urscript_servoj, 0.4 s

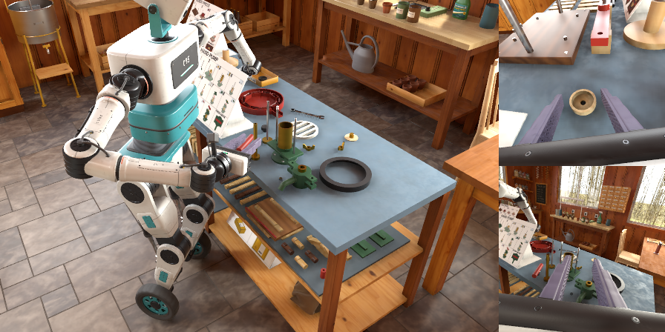R joints 65 81 -75 99 -10 62 -96, 443 -219 337, 16 98 -14, 99 -16 0, 40. L joints 61 86 -131 66 -101 69 150, -20 761 18, -75 33 -57, 40 92 0, 70. Torso joints 384. Base. Camera 785 -1251 1037, -26 77 -59, 95 31 -1
servoj([1.1361, 1.4101, -1.3150, 1.7272, -0.1701, 1.0776, -1.6821]) # right
rq_move(176) # right
servoj([1.0663, 1.5088, -2.2814, 1.1542, -1.7552, 1.1997, 2.6174]) # left
rq_move(115) # left
set_torso([0.384])
set_base([0.000, 0.000, 0.0000])

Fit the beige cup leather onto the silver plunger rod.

servoj([1.0670, 1.5099, -2.2809, 1.1556, -1.7563, 1.2001, 2.6181]) # left
rq_move(183) # left
set_base([0.000, 0.000, 0.0001])
